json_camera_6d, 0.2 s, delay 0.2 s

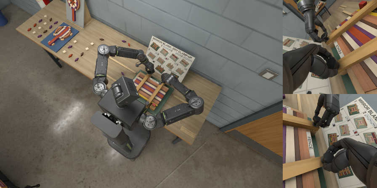R 195 -120 1411, 0 41 91, -16 -90 41, 28, tips 12 19 104, 20 60 105, 5 60 105, -8 34 48, -18 34 43. L 73 -201 1446, -1 39 92, -89 -42 17, 28, tips 14 -19 104, 20 -60 106, 5 -59 105, -9 -35 48, -18 -35 43. Base. Camera 1355, 0 -39 -92
{"right": {"position": [0.195, -0.120, 1.411], "rotation": [-0.987, 0.148, -0.063, -0.161, -0.899, 0.408], "gripper": 0.028, "thumb": [0.012, 0.019, 0.104], "index": [0.020, 0.060, 0.105], "middle": [0.005, 0.060, 0.105], "ring": [-0.008, 0.034, 0.048], "little": [-0.018, 0.034, 0.043]}, "left": {"position": [0.073, -0.201, 1.446], "rotation": [-0.449, 0.822, -0.349, -0.893, -0.416, 0.170], "gripper": 0.028, "thumb": [0.014, -0.019, 0.104], "index": [0.020, -0.060, 0.106], "middle": [0.005, -0.059, 0.105], "ring": [-0.009, -0.035, 0.048], "little": [-0.018, -0.035, 0.043]}, "base": [0.000, 0.000, 0.000]}

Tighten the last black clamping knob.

{"right": {"position": [0.196, -0.121, 1.410], "rotation": [-0.886, -0.425, 0.187, 0.464, -0.813, 0.352], "gripper": 0.013, "thumb": [0.013, 0.030, 0.102], "index": [0.020, 0.054, 0.105], "middle": [0.005, 0.054, 0.104], "ring": [-0.008, 0.035, 0.047], "little": [-0.018, 0.035, 0.043]}, "left": {"position": [0.072, -0.200, 1.444], "rotation": [-0.891, 0.417, -0.178, -0.453, -0.817, 0.356], "gripper": 0.013, "thumb": [0.014, -0.028, 0.102], "index": [0.019, -0.054, 0.105], "middle": [0.004, -0.055, 0.104], "ring": [-0.009, -0.035, 0.047], "little": [-0.018, -0.034, 0.044]}, "base": [0.000, 0.000, 0.000]}
